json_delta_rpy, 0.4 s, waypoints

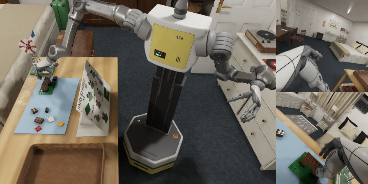R 324 -784 107, 4 -6 -100, 59 -80 8, 42, tips 14 21 134, 26 79 135, 7 79 135, -11 44 68. L 248 406 359, 50 -63 -59, -81 -59 -6, 104, tips 9 10 133, 25 -112 135, 6 -113 135, -11 -113 131. Camera 1012 178 1066, -65 -24 -72, -41 91 7

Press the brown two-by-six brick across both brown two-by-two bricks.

{"right": {"position": {"x": -31.5, "y": -3.8, "z": 3.1}, "rotation": {"roll": -4.7, "pitch": 2.1, "yaw": 26.2}, "grip": 0.39, "thumb": {"thumb_x": 0.4, "thumb_y": 0.3, "thumb_z": 0.1}, "index": {"index_x": 0.0, "index_y": 0.3, "index_z": -0.1}, "middle": {"middle_x": -0.1, "middle_y": 0.3, "middle_z": -0.5}, "ring": {"ring_x": 0.0, "ring_y": 0.0, "ring_z": 3.0}}, "left": {"position": {"x": -1.2, "y": -0.6, "z": 0.5}, "rotation": {"roll": 0.1, "pitch": 0.0, "yaw": 0.1}, "thumb": {"thumb_x": 0.0, "thumb_y": -0.1, "thumb_z": 0.0}}}
